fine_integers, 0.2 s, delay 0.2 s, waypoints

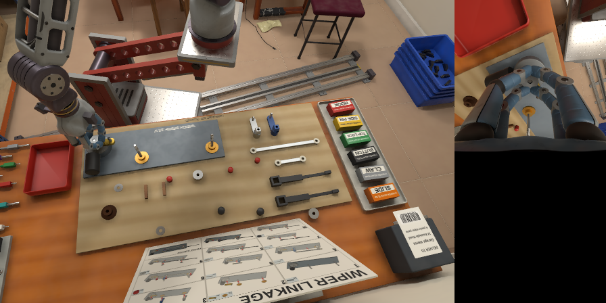R 24 -501 866, 0 0 -100, 7 100 0, 0, tips 20 -3 146, 18 6 146, -18 5 146, -18 -6 146. Base. Camera 405 -814 1508, 0 46 -89, 99 11 5
2387,-50053,86567,1026,31391,-23,0,1990,-263,14590,1842,587,14626,-1842,527,14611,-1842,-618,14601,0,0,0

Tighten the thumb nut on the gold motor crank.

2372,-50054,86558,1016,31399,-27,2245,1857,-2043,14653,1842,1974,14673,-1842,2022,14642,-1842,-2013,14647,-10,-38,10
